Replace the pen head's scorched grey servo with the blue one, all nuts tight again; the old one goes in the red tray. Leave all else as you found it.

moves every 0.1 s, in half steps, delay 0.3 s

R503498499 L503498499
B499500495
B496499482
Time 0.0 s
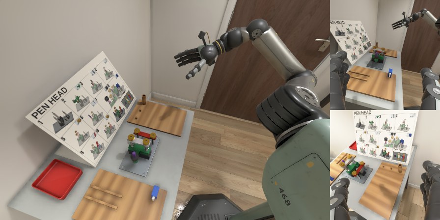C548 R529595400417551477481512597126t500425645i523574647m500574647r477574647e646591379 L481604232512507599599494488126t500576645i523426647m500426647r477426647e546610139

B493499465
B490499450
B488499440
B487498436
B487498435
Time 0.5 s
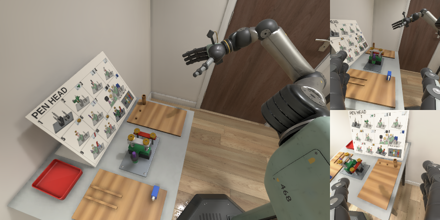C548 R546595407415551486490512599126t500425645i523574647m500574647r477574647e660590375 L482604245521507597598494479126t500576645i523426647m500426647r477426647e538610146

B488498443
B490499452
B494500469
B498500486
hold
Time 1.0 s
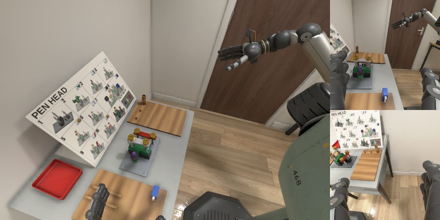C548 R586595418414551504512512598126t500425645i523574647m500574647r477574647e690590362 L488603274542507590591494458126t500576645i523426647m500426647r477426647e520610165

hold
hold
hold
hold
Ri500504498r500504498
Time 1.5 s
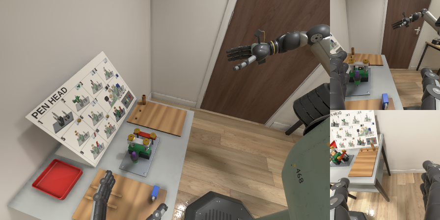C548 R590595418414551507515512598126t500425645i523574647m500574647r477574647e693590360 L488604277545507589589494456126t500576645i523426647m500426647r477426647e518610167

Ri500513494r500513494
Ri500518490r500518490
R501498498i500524485r500524485
Ri500516489r500516489
Ri500512491r500512491
